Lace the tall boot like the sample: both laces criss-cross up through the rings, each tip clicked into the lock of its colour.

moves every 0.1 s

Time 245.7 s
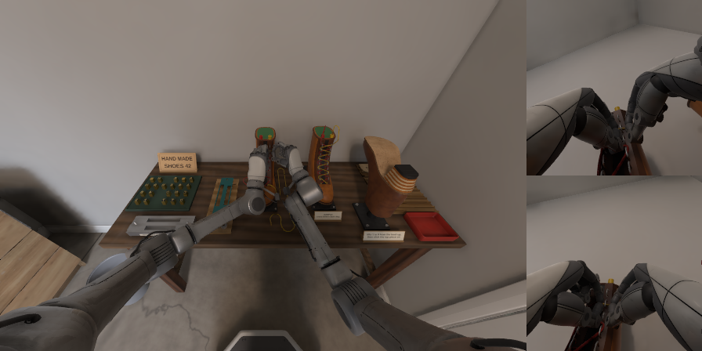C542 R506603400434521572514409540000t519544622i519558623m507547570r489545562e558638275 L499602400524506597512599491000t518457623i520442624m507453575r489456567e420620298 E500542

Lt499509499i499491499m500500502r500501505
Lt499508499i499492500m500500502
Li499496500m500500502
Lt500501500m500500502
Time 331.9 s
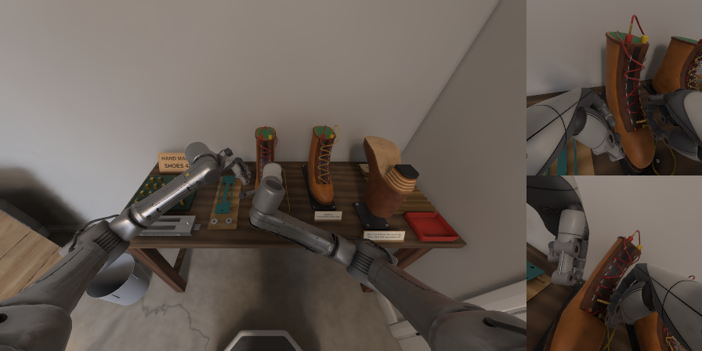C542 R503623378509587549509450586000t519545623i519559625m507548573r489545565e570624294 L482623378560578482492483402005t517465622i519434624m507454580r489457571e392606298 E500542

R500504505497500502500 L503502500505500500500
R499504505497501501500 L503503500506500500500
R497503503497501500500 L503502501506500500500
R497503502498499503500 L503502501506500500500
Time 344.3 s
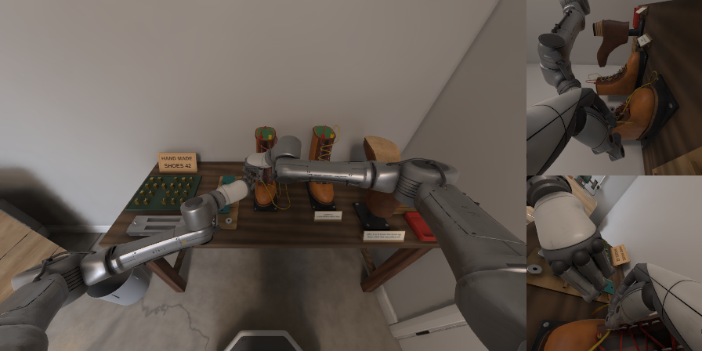C542 R486622380494598521408486537000t518544623i519556625m507548567r488547560e591569321 L478624370505549587406532487005t517464622i518434624m507453580r489457571e377610280 E500542

R499498499500476493500 L516503502514512522500
R498498499500479494500 L514503502513511520500
R498498499498484494500 L511502501510508515500
R499498499498489494500 L507501500506505510500
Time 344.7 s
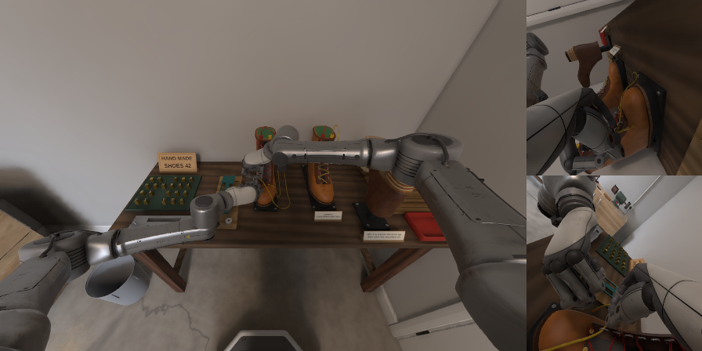C542 R485622380497598519400496507000t518544623i519556625m507548567r488547560e585557325 L483624371506533594400504505005t517464622i518434624m507453580r489457571e377601289 E500542

L504499499502503505500
hold
L501499499
hold
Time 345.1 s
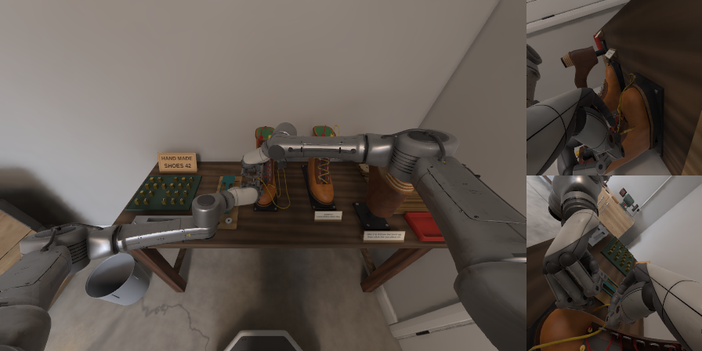C542 R485622380499598518400499503000t518544623i519556625m507548567r488547560e583556326 L484624371507531595400499508005t517464622i518434624m507453580r489457571e377599291 E500542

hold
hold
L502501504503500498500
L504504509505500497500
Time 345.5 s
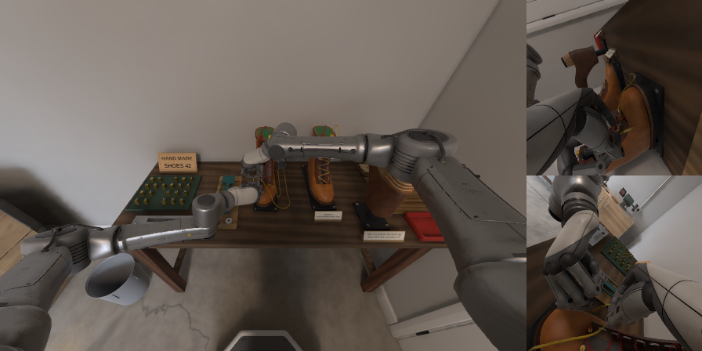C542 R485622380499598518400499503000t518544623i519556625m507548567r488547560e583556326 L485625372508530595400501508005t517464622i518434624m507453580r489457571e378601290 E500542

L503506512505500498500
L502505512504499498500
L502503510
L502501506
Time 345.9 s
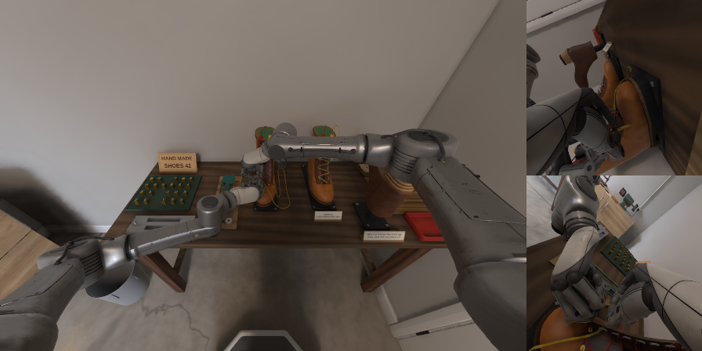C542 R485622380499598518400499503000t518544623i519556625m507548567r488547560e583556326 L486627377508525597400503507005t517464622i518434624m507453580r489457571e383609287 E500542

L501499503
hold
hold
Lt500499500i500502500
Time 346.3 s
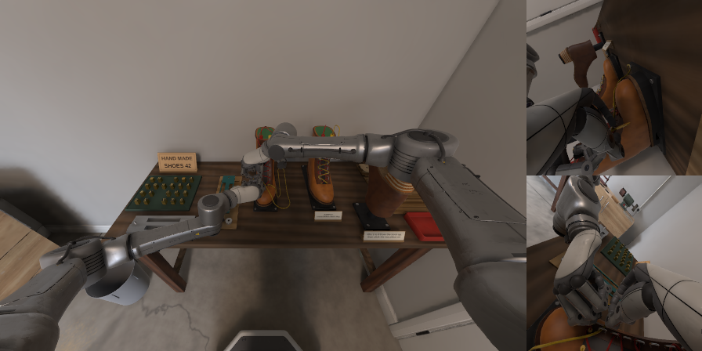C542 R485622380499598518400499503000t518544623i519556625m507548567r488547560e583556326 L486627378508525597400503507005t517464622i518434624m507453580r489457571e383609288 E500542

Lt501495500i501506500
hold
Lt501495500i501506499
Lt501495500i501506499
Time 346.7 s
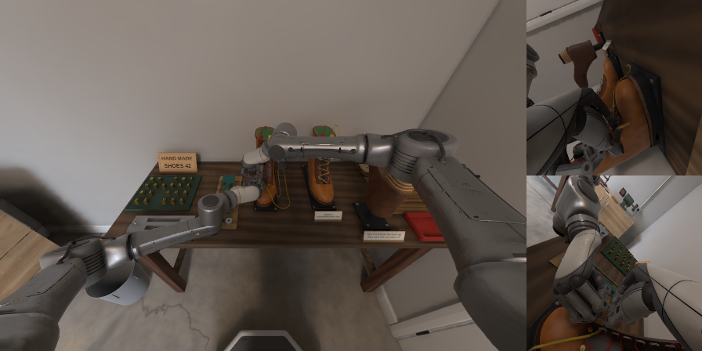C542 R485622380499598518400499503000t518544623i519556625m507548567r488547560e583556326 L486627378508525597400503507000t518459622i519440624m507453580r489457571e383609288 E500542

Lt501495500
Lt501495500i500505500
Lt500498499i500502499
Lt500495498i500505497m500500498r500500498
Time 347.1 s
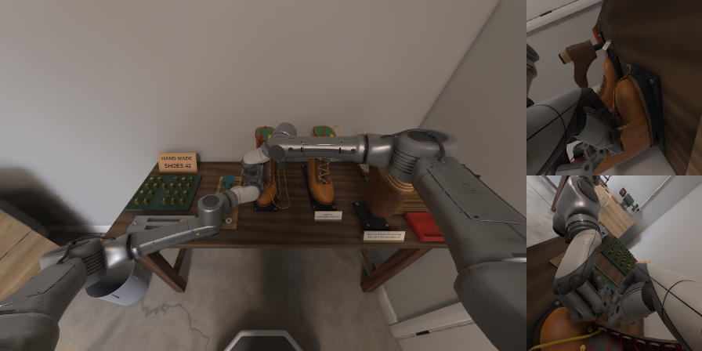C542 R485622380499598518400499503000t518544623i519556625m507548567r488547560e583556326 L486627378508525597400503507000t518458623i519441625m507453580r489457571e383609288 E500542

Li501505497m500500496r500500497
Lr500500497
Rt501509497i502493496 Lm500500497r500500497
Rt501505497i501497497m500500502r501499502 Lm500500497r500499498
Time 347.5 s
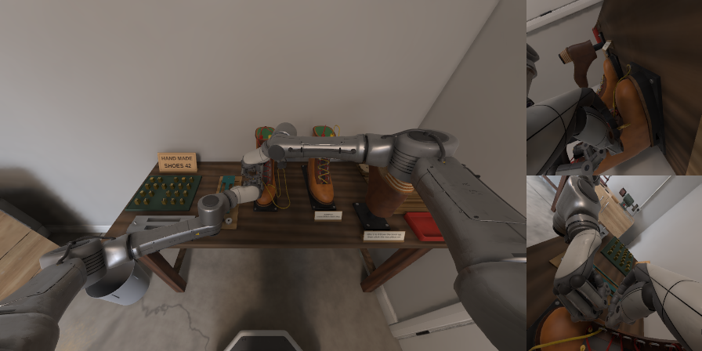C542 R485622380499598518400499503000t518544623i520557625m507548567r488547560e583556326 L486627378508525597400503507000t518458623i520442624m507453576r489457567e383609288 E500542

Rt500497499i500504499m499499508r501499505 Lr500499498
Rt499492499i499508499r501497510
Rt499491500i499509500m500498507r500498508
Rt499493500i499507500m500500502r500498506 Lm500500499r500500499
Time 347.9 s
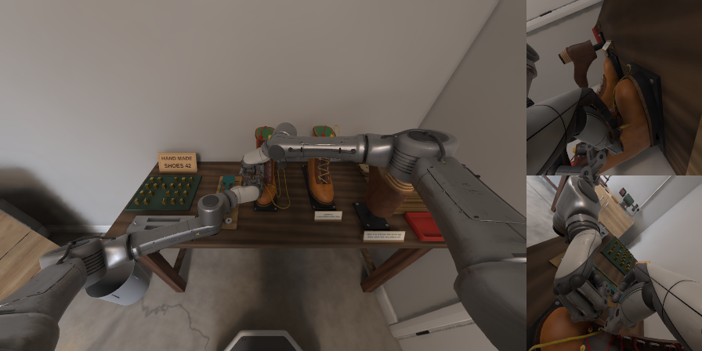C542 R485622380499598518400499503003t517537622i519565624m507547576r489544570e583556326 L486627378508525597400503507000t518458623i520442624m507453574r489456566e383609288 E500542

Rt499497500i499503500m500500502
Rm500500502 Lt501495498i501505498
R501498498i500499500m500499503 Lm500500499r500499499
R502494498m500500502
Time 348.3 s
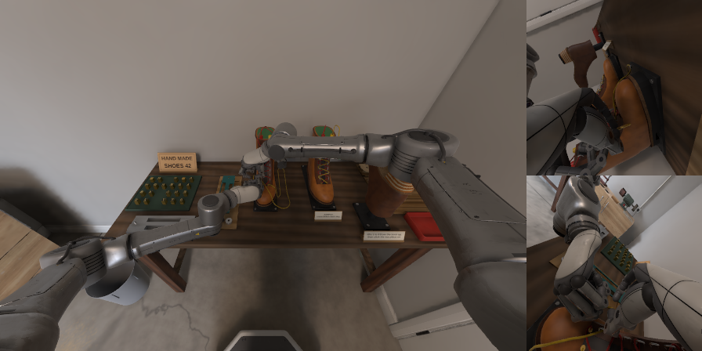C542 R485622380499598518400499503006t517535622i518567624m507546578r489543571e584556326 L486627378508525597400503507000t518458623i520442624m507453573r489456565e383609288 E500542

R505490498501500501500m500501502 Lt501494498
R511487498505503507500e522499492 L501497498498496497500i501506497r500500499
R518486499509506514500 L501494498495492494500m500500499
R524489499510512519500 L502491498491486490500
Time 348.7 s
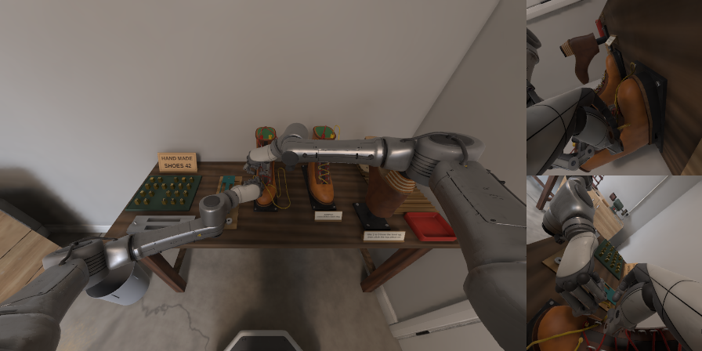C542 R490616381488596527402485509006t517535622i519567624m507547580r489543571e593556322 L486626378502529596400510499000t518457623i520442624m507453572r489455564e384610288 E500542

R526494499509517521500 L503488498488481487500e515506507
R524497498507520521500e536576460 L502488498486479484500t501494498m500499499r500500499
R522498497506522521500e522589454 L503489499487479481500t501493498i501507497m500499498r500499498
R522498496504525518500 L503490499489478480500
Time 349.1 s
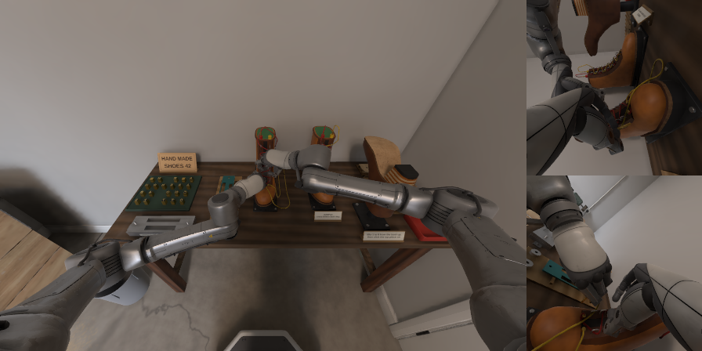C542 R499614381471586542417456534006t517535622i519567624m507547580r489543571e608583307 L486623378485549586411531467000t518457623i520442624m507452570r489454562e392615289 E500542

R520497495502526516500 L504490499491478479500t501493497m500500498r500499498
R519497496498526514500 L505492499493478477500t501493497m500500498
R517499497494527513500 L506494501494477476500t501493497e547529489
R514501498488526512500 L506495502496477476500t501493497e549525489
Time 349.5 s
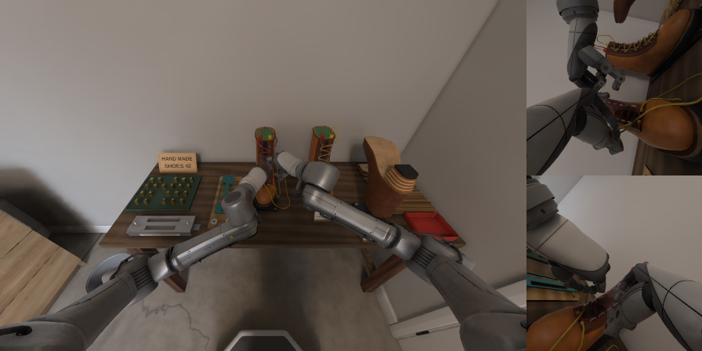C542 R507613380471583547446445564006t517535622i519567624m507547580r489543571e603611291 L488620378479565573441551438000t518457623i520442624m507452568r489454561e409627285 E500542

R513503500482524511500 L506496503497477476500t501493497r500500499e551522488
R513504502476520511500 L506496502498478475500t501493497e543513493
R514504504472517512500 L506496501499478474500t501493497e529502504
R514505506468512515500 L505495502500479474500t501493497e518494514
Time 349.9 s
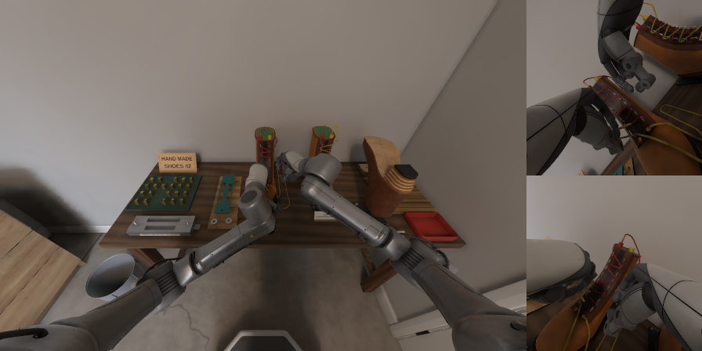C542 R512615380467590527473463589006t517535622i519566624m507547580r489543571e597616291 L490619378483574565480562424000t518457623i520442624m507452568r489454560e426633283 E500542

R514507506467507517500 L504496502500480475500t501493497e514491517
R511507507468501518500 L504498503500483480500t501493497e512490516
R506507507473496518500 L505502505500488486500t501493497e510491513
R501504506484497512500 L504504505500494492500t501493497e505493511
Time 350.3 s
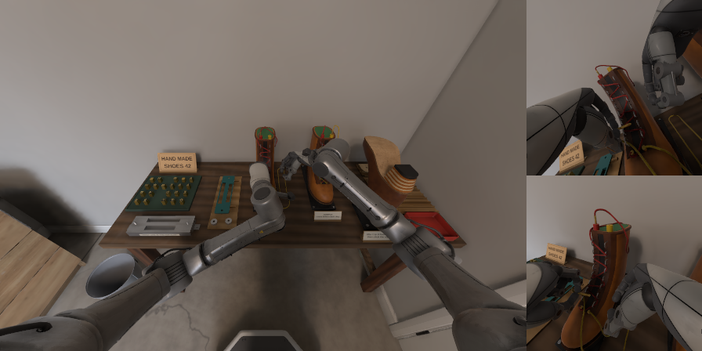C542 R516619382445582487480502598006t517535622i519566624m507547580r489543571e598610296 L492619380490578562517563424000t518457623i520442624m507452568r489454560e431629289 E500542

R497503503 L502504504t501493497e500494509
L500502502t501493497e499495506
L500500500500500500500t501493497
Lt501493497
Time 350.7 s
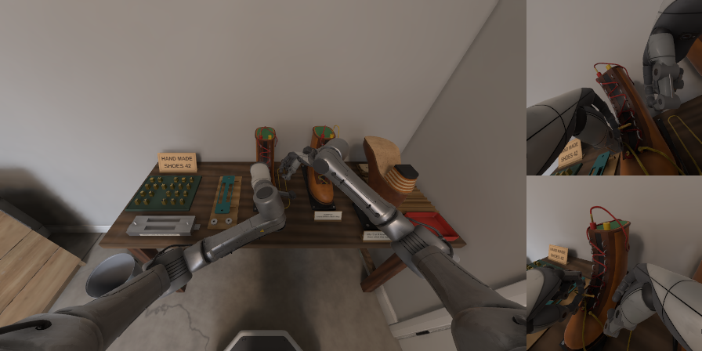C542 R515620382442580483479506598006t517535622i519566624m507547580r489543571e597609297 L494621381491578562521562424000t518457623i520442624m507452568r489454560e431628291 E500542

Lt501493497
Lt501493497
Lt501493497
R498499499 L498499499t501493497
Lt501493497
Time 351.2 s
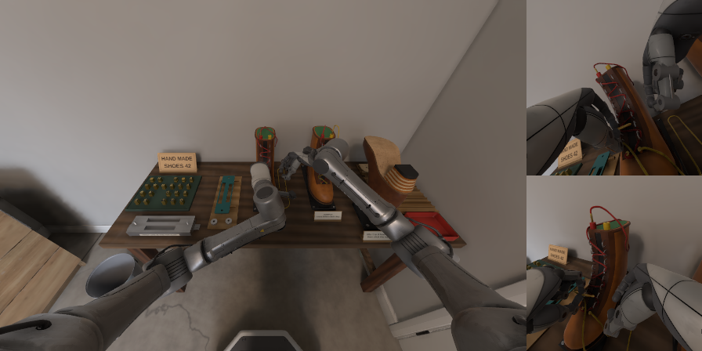C542 R515620382442580483479506598006t517535622i519566624m507547580r489543571e597609297 L493621381491578562520562424000t518457623i520442624m507452568r489454560e430628291 E500542

L498499499t501493497
Lt501493497
Lt501493497
Lt501493497
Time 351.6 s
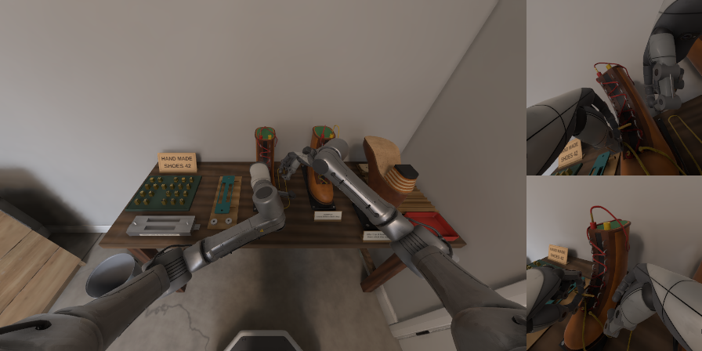C542 R515620382442580483479506598006t517535622i519566624m507547580r489543571e597609297 L493621381491578562520562424000t518457623i520442624m507452568r489454560e430628291 E500542

R498499499501500500500 L500500500499498503500t501493497
R497500500504500500500 L502502503498493509500t501493497
R497502501506500500500 L503503504498493511500t501493497
R498503501506500500500 L504503503498496507500t501493497
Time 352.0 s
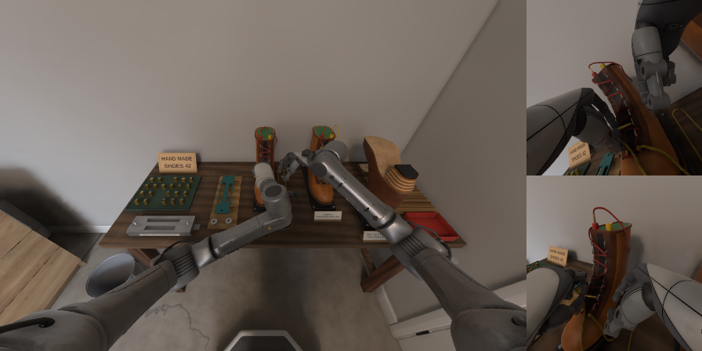C542 R514620383442580488479500598006t517535622i519566624m507547580r489543571e596611296 L494622383478578559519562424000t518457623i520442624m507452568r489454560e435626293 E500542

R497503501506500500500 L502502503499500501500t501493497
R496502501507500500500 L502502503500503494500t501493497
R496502501507500500500 L501503502500506490500t501493497
R496502501506500500500 L502503503500508487500t501493497e485504495
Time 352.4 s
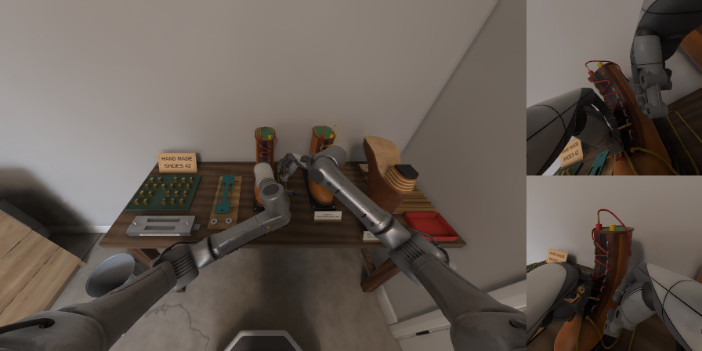C542 R513622384442581496479490597006t517535622i519566624m507547580r489543571e596614294 L495624384488580559520560423000t518457623i520442624m507452568r489454560e435626293 E500542

R497503501506500500500 L503503503500509486500t501493497
R497503501506500501500 L504502502500508488500t501493497
R497503501507500501500 L504500502500506490500t501493497e490501498
R497502501507500500500 L505500502501505493500t501493497e490497503
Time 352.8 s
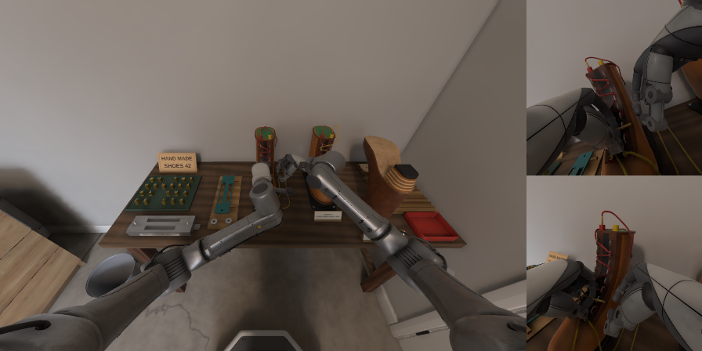C542 R512623386441581503479481596006t517535622i519566624m507547580r489543571e595617291 L498625386508580559522556420000t518457623i520442624m507452568r489454560e430628291 E500542

R498502500505500500500 L504500501501504495500t501493497e492496504
Lt501493497
Lt501493497
Lt501494498i500506497
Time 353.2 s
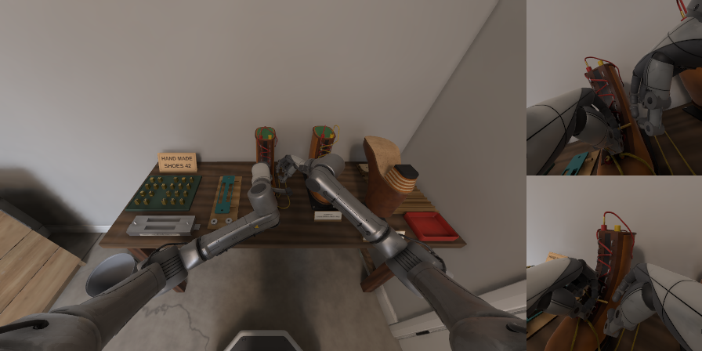C542 R512624386441581506479478595006t517535622i519566624m507547580r489543571e594618290 L499625386512580559521556420000t518457623i520443624m507452568r489454560e427627292 E500542

Lt501495498i500504498m500500501r500500501
R499499499 Lt501496498m500500503r500501503
R499499499501500500500 Lt501495498i501505498
R498500500505500501500 Li501504498m500501503r500501503
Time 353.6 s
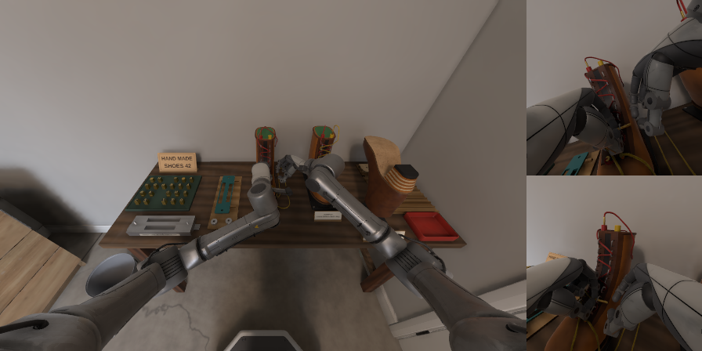C542 R512624386441580507479477595006t517535622i519566624m507547580r489543571e594618290 L499625386512580559521556420000t518458623i520442624m507452571r489455563e427627292 E500542

R498501500511500504500 Lm500501502
R496502499518500507500 Li500504498r500500502
R495503499523500508500 Lm500500501
R495504499525500508500 Lm500500501
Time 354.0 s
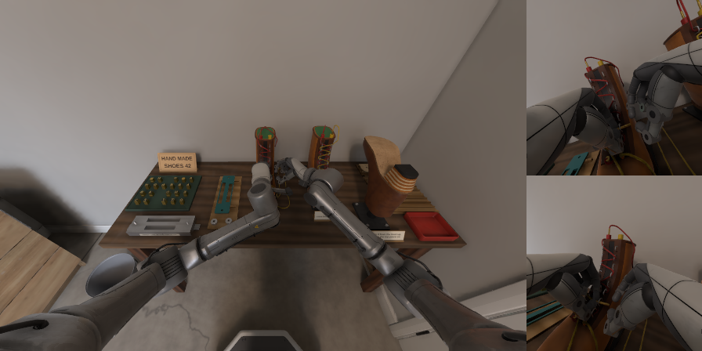C542 R510625387434570527482450585006t517535622i519566624m507547580r489543571e592626281 L499625386512580559521556420000t518457623i519442624m507453572r489455565e427627292 E500542

R494504500524500508500 Li501505498
R493503500518500507500 Li501504498
R492502500511501505500
R493502499505501502500
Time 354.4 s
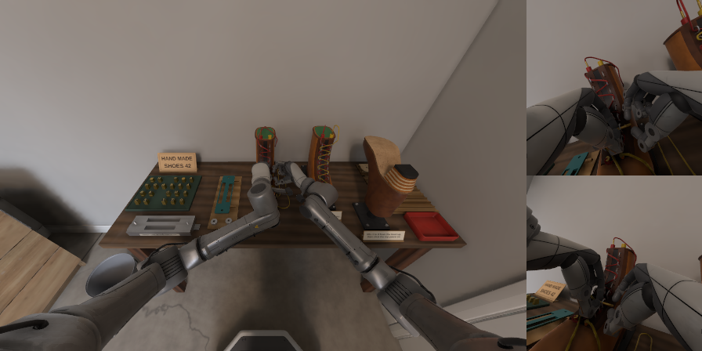C542 R507625388429557542487431572006t517535622i519566624m507547580r489543571e587632274 L499625386512580559521556420000t518457623i520442624m507453573r489455565e427627292 E500542

R494500499t500502500i500498500
R497500499t501505500i500495500
hold
Rt501505500i501495500
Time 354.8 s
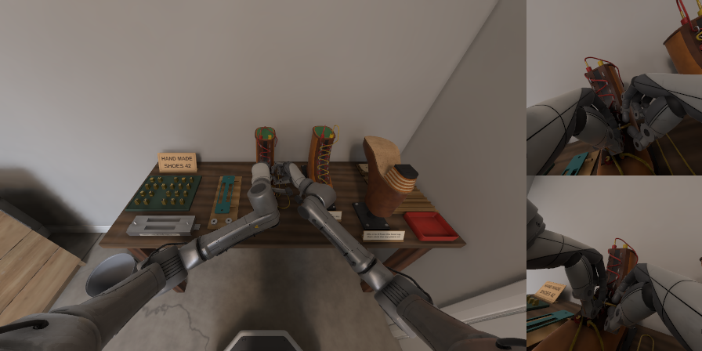C542 R506625388429556542488431571001t518538622i519563624m507547580r489543571e585633274 L499625386512580559521556420000t518457623i520442624m507453573r489455565e427627292 E500542

Rt501505500i501495500 Li501505498
Rt501505500i501495500 Lt501494498i501506498m500499499r500500499
Rt501505500i500495500 Lt501493498i501506497m500499498r500500498
Rt500502499i500498499 Lt501493497i501507496m500499497r500499497
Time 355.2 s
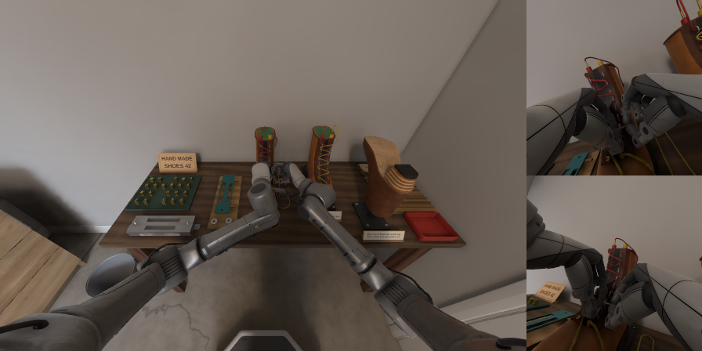C542 R506625388429556542488431571000t518543623i519560624m507547580r489543571e585633274 L499625387512580559521556420000t518457623i520442624m507452572r489455564e427627292 E500542

Rt501506497i501494496m500500498r500500498 Lt501492497m500500497
Rt501510495i502490494m500500496r500500497 Lt501492497m500500497r500499498
Rt501511495i502489494r500500497 Lt501494498i501506498m500500499
Rt501511496m500500497r500500497 Li501505498
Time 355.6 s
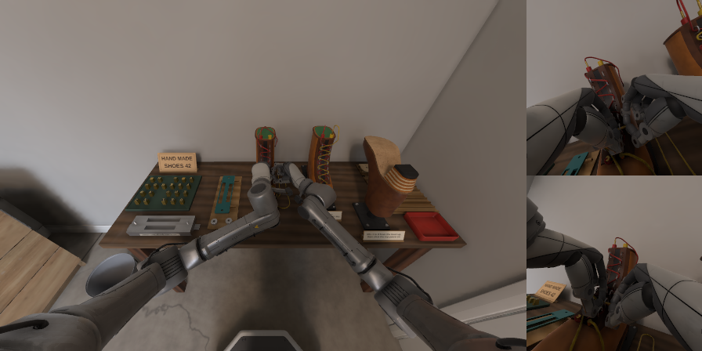C542 R506626388429556542488431571000t519544622i520558623m507547576r489543568e585633274 L499625386512580559521556420000t518457623i520443624m507452569r489454561e427627292 E500542

Rt501510496m500500497r500500497 Li501506497m500500501r500500501
Rt501510496m500500497r500500497
Rt501510496i502491496m500500497r500500497 Lr500501501
Rt501510496m500500497r500501497
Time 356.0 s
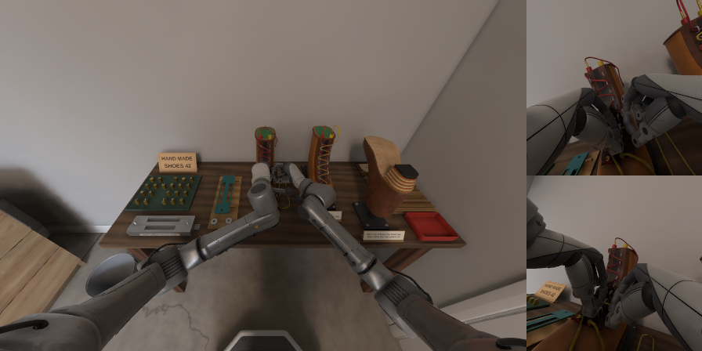C542 R506626388429556542488431571000t519545622i520557623m507547573r490543564e585633274 L499625386512580559521556420000t518457623i520443624m507452570r489454562e427627292 E500542

Rt501510496m500500497r500501497 Lm500500501
Rt501510495m500500497 Lt500496498i500503498m500500503r500501502
Rt501510495m500500497r500501498 Lt499502499i499496499m500500506r500501505
Rt501510495m500501498 Lt499507499i499492499m500501507r500502507
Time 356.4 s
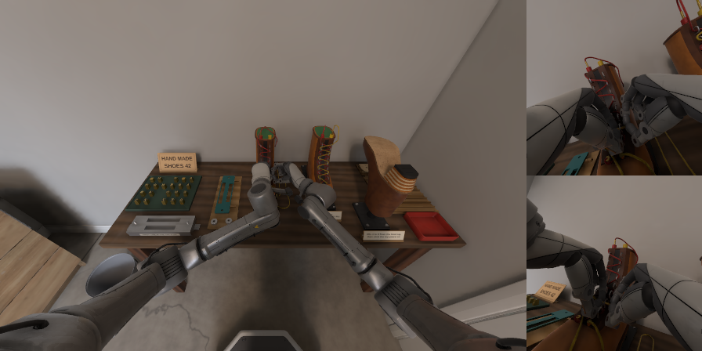C542 R506626388429556542488431571000t519545622i521558623m507548569r489545562e585633274 L499625386512580559521556420000t518458622i519441623m507452574r489456566e427627292 E500542

Rt501510495m500501498r500501499 Lt499508500i499492500m500500504r500501506
Rt501510495r499502499 Lt499508500m499500502r500501504
Rt501510495 Lt499506501m499500502
Rt501510495 Lt499505501m500501504r500500501
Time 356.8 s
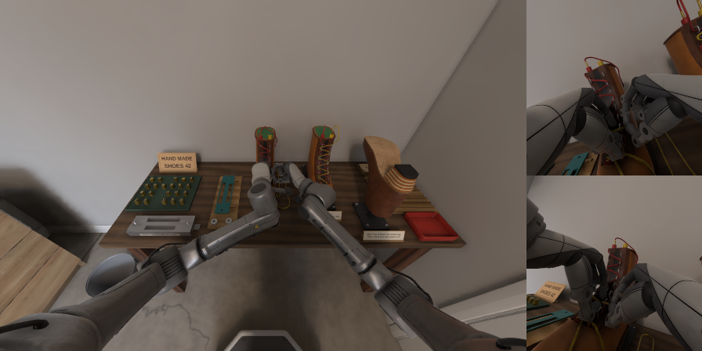C542 R506626388429556542488431571000t519545622i521558623m507548567r489547560e585633274 L499625387512580559521556420005t517464622i519434624m506453578r489457571e427627292 E500542

Rt501510495 Lt499504501m500500502
Rt501510495 L500498498m500500502
R501499500t501510495 L500497497
R504499499500501499500t501510495 L499494494
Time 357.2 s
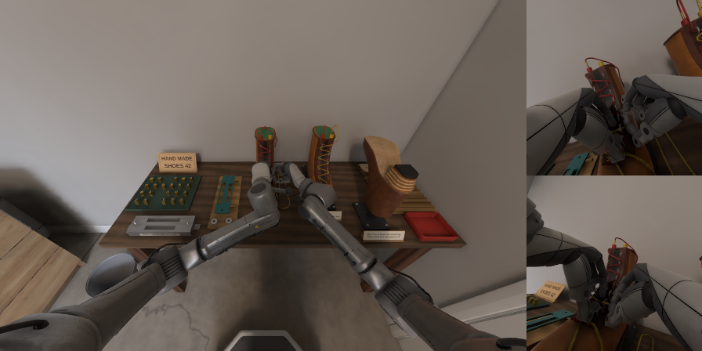C542 R506626388429557542488431571000t519545622i521558623m507548567r488547560e586633274 L499624386512580559521556420007t517467622i519434624m507453580r489457571e428627292 E500542

R508498498500503498500t501510495 L499490492
R513496496499506497500t501510495 L501489491501502500500t500500501
R517494495498508496500t501509497i501492496 L505490491504505499500t501498500
R520492493497510495500t501505498i500496498 L509493492508510498500t501497500
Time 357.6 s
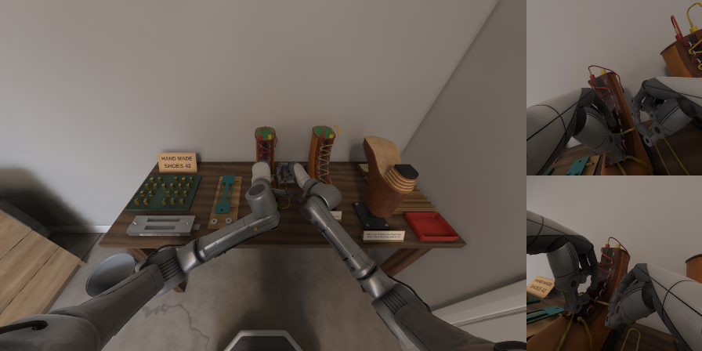C542 R512625387435560546490433573000t519544622i521558623m507548567r488547560e583636270 L500621383514578561519558421008t517467623i519434624m507453580r489457571e426627291 E500542

R522490491496511494500t500504498i499497498 L512495494511515496500
R521490491497511494500t501505497i500495497 L514499496510515496500
R519490492497510494500t501507497 L514501498508512497500e487497499
R515493493498508495500t501508497i501494497 L511502500505507498500
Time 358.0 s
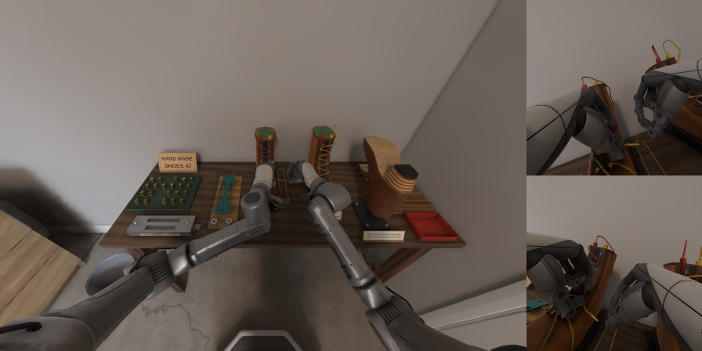C542 R523621384449568553497438578000t519545621i520557623m507548567r488547560e578640264 L508620382531568567506569428005t517465623i519434624m507453580r489457571e420628289 E500542

R510495495499505497500t500508497i501492496 L508501500502504499500
Rt501509496i502491495 L504501500
R501498499500501500500t501510496i502490495
Rt501510496
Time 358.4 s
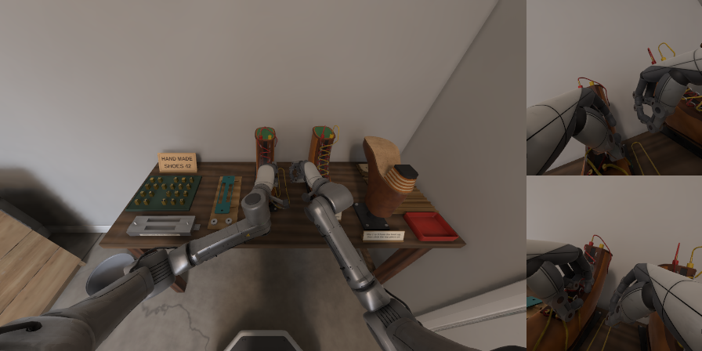C542 R525621383452569554499438579000t519546621i520557623m507548567r488547560e576641263 L509620382533567567505569428005t517465623i519434624m507453580r489457571e420627289 E500542

Rt501509496
Rt500509496
Rt501504498i501495497m500500503r501499502
Rt499495500i499504500m500498507r500499505
Rt498489501i499510501m500499508r501496508
